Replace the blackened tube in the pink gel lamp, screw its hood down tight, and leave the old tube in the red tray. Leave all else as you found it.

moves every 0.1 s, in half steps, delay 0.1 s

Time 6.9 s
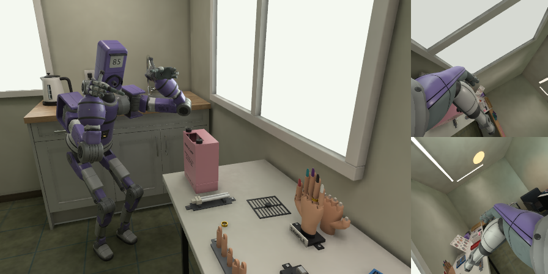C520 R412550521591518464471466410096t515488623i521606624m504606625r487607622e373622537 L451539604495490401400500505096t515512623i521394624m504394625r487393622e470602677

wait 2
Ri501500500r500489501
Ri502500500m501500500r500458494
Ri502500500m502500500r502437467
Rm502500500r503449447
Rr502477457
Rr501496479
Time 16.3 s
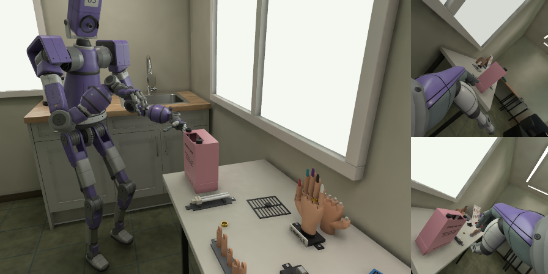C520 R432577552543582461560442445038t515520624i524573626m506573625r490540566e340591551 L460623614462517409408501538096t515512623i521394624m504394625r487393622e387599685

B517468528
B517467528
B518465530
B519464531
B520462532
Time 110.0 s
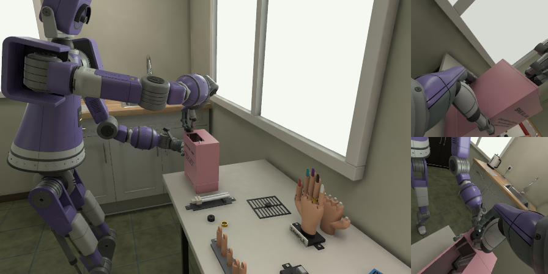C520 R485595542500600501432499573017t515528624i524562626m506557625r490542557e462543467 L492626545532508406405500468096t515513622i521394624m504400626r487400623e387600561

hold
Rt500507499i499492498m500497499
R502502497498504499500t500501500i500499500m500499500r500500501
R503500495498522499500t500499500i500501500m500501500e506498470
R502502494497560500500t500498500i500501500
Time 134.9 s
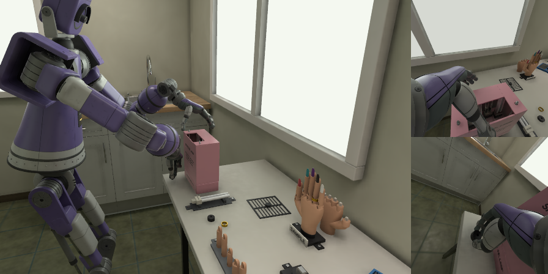C520 R467646526500600500505500600017t514529624i524562625m506559625r490543556e454565437 L497592528516586452406499467096t515519619i521387620m504387622r487386618e406587577

R499526502t502517495 L508546479
R500518500 L502530490
L501512496
hold
hold
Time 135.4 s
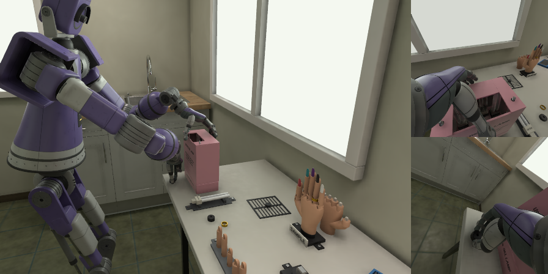C520 R467650527500600500505500600017t515529624i524562625m506559625r490543556e452567439 L499600524516587453406500467096t515519619i521387620m504387622r487386618e407589572

hold
Rt501513497i499492498m500494497 L502510501t500498502i500503502m500503502r501504502
Rt500504499i500497499m500498499 L500518500t500496503i500505503m500505503r501506503
Rt500499500i500501500m500501500 L500516500t500495503i500506503m500506503r500506503
Rt500499500i500502500 Lt500493503i500506503m500506502r500506502
Rt500499500i499502500m500502500 Lt500493503i500505503m500506501r500505501
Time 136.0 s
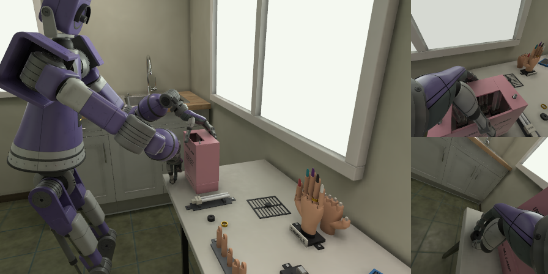C520 R467650527500600500506500600020t515527624i524563625m506559625r490543556e452567439 L499602524516587453406500467096t515516621i521391623m504392625r488392621e405590572

Rt500498500i500502500m500503500 Lt500497501i500499500m500505500r500505500
Rt500495500i500505500m500508500r500499502 Lt500499500m500505500r500504500
R500496500t500493500i500508500m500511500r500499505 Lm500505500r500499500
R500478500i500506500r500499505 Lt500487503i500510503m500503500r500501500
R500458500t500498500r500499505 Lt500473505i499517505m500506501r500503501
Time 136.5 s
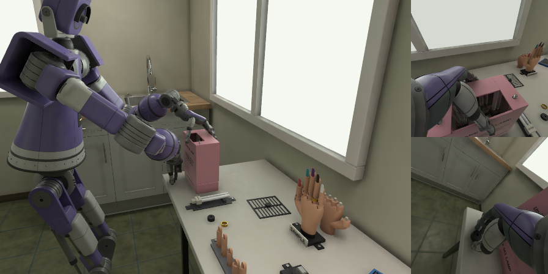C520 R467650526500600500506500600031t515522624i524569625m506567625r490542558e452567439 L499602524516587453406500467096t515514622i521390623m504398625r488397622e405590572

R501448498505510496500t500501500r500499505 Lt500462504i499522505m500510501r500505501
R501446496510520492500r500499505 Lm500511501r500505501
R500456490515532489500 Lt501461504i499523505m501515500
R502466487520542485500
R503474485523546482500
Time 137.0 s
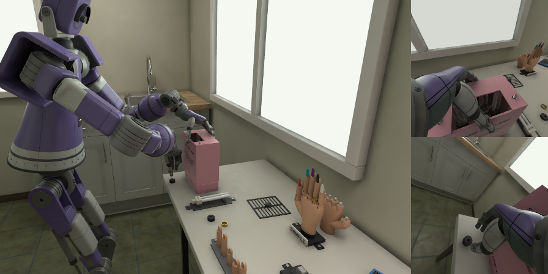C520 R467638526506600506518493598037t515521624i524572625m506572625r490540566e450567429 L499602524516586453405500467096t515511623i521395624m504399626r487398622e405590572

R505474486524548480500
R505474486522548479500
R504476488521550481500
R504476488523548482500e408560502 L501502498
R502476490524548480500e410554513 L501500498
